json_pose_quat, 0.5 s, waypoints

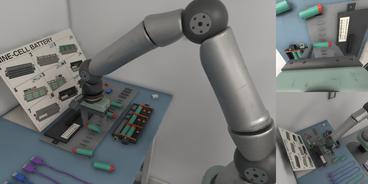R 559 -41 845, 0 0 -100, 100 -3 0, 64. Camera 229 459 1379, 27 -80 -54, -93 -37 8
{"arm": {"position": [0.559, -0.041, 0.845], "rotation": [0.001, 0.716, 0.698, 0.000], "gripper": 0.064}}

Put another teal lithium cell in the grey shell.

{"arm": {"position": [0.504, -0.095, 0.851], "rotation": [0.002, 0.908, 0.420, 0.001], "gripper": 0.055}}
